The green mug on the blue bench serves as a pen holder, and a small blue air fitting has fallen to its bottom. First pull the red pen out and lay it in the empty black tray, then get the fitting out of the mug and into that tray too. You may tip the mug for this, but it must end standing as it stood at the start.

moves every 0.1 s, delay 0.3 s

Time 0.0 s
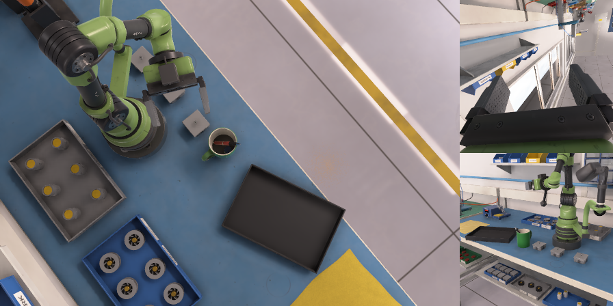C584 R476673286524518405597502525094

hold
R501504499501502501500
R503509498503506502500
R506518496508511502500
R508527495515517500500
R510533495522521497500
R510535496527524492500
R510535497530525488500
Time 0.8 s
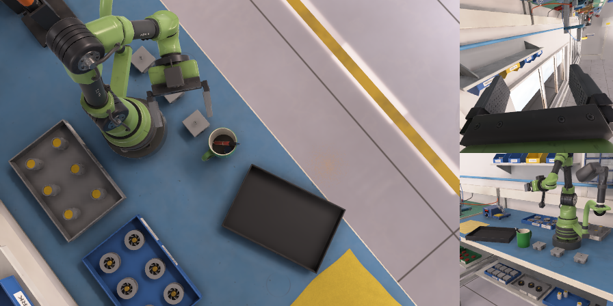C584 R478678285513526404599502514094

R510533498531526485500
R510531499531526483500
R510529499529527482500
R510528500528528481500
R511526500526530481500
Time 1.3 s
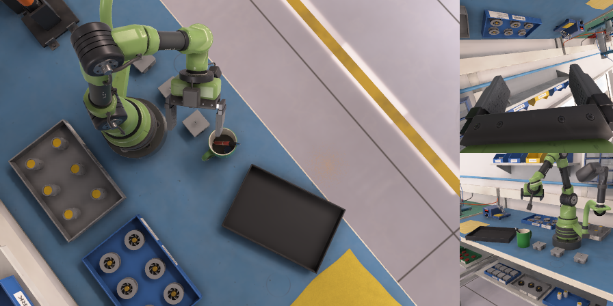C584 R482692284489562422596488477094

R511526500524531481500
R511525500523532481500
R511525500522533482500
R511525500520534483460
R512525500519535484460
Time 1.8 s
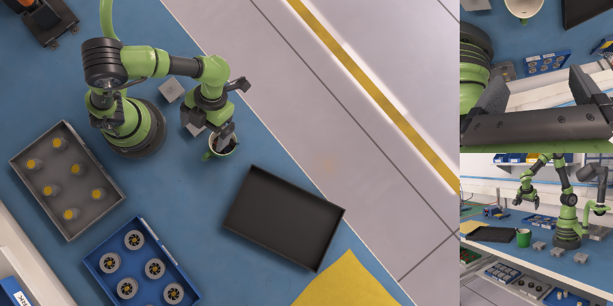C584 R486703283483588456572481433094

R512526500517537484466
R513528499516538485500
R514530498515539487500
R513530497513536490500
R511529497510532493500
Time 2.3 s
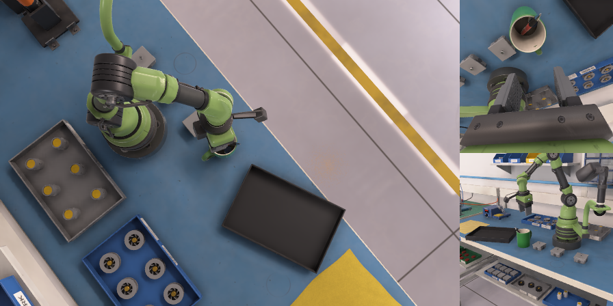C584 R491714283492599488525490404052

R508524498507524496500
R505518499504516498500
R502511500502509499500
R501505500
hold
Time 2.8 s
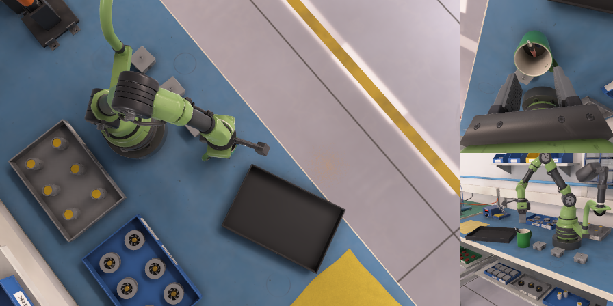C584 R495725282501600503483503401052

hold
R500504502500499500465
R500509503
R499517505
R500522505500498500500
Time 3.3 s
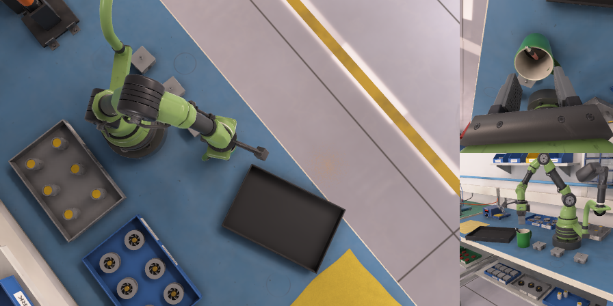C584 R495727283501600504480504402048

R500527505
R500530503
R499531502
R499531501
R500527501
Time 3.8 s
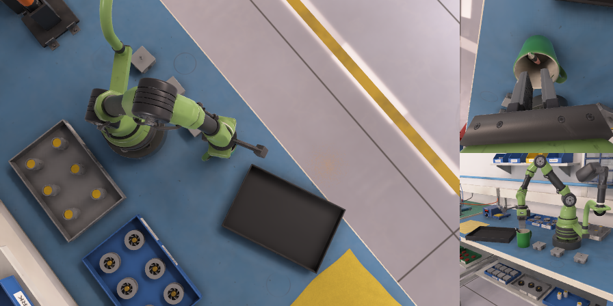C584 R495736284501600504482504402017

R500523500
R500516500
R500511500
hold
R500503500
